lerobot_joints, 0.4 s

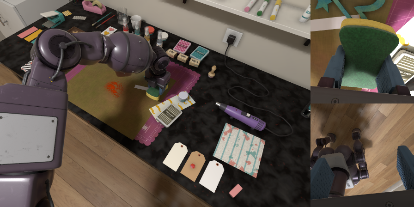R joints 57 120 7 130 -55 91 -127, 530 -306 304, 0 0 -100, 0 -100 0, 94. L joints 35 117 -34 80 126 -59 30, 607 692 71, -1 -1 -100, 73 -68 0, 45. Torso joints 64. Camera 486 187 726, 12 54 -83, 98 -20 1
{"right_j1.pos": 57.4, "right_j2.pos": 120.0, "right_j3.pos": 7.4, "right_j4.pos": 130.2, "right_j5.pos": -55.0, "right_j6.pos": 90.8, "right_j7.pos": -126.6, "right_grip.pos": 100, "left_j1.pos": 34.8, "left_j2.pos": 117.4, "left_j3.pos": -34.0, "left_j4.pos": 80.0, "left_j5.pos": 125.7, "left_j6.pos": -58.9, "left_j7.pos": 30.2, "left_grip.pos": 48, "t1.pos": 63.8}

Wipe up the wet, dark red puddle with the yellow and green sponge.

{"right_j1.pos": 57.0, "right_j2.pos": 120.4, "right_j3.pos": 7.7, "right_j4.pos": 130.2, "right_j5.pos": -54.9, "right_j6.pos": 90.5, "right_j7.pos": -126.7, "right_grip.pos": 100, "left_j1.pos": 35.1, "left_j2.pos": 118.4, "left_j3.pos": -39.6, "left_j4.pos": 76.3, "left_j5.pos": 131.7, "left_j6.pos": -57.7, "left_j7.pos": 24.0, "left_grip.pos": 46, "t1.pos": 63.7}
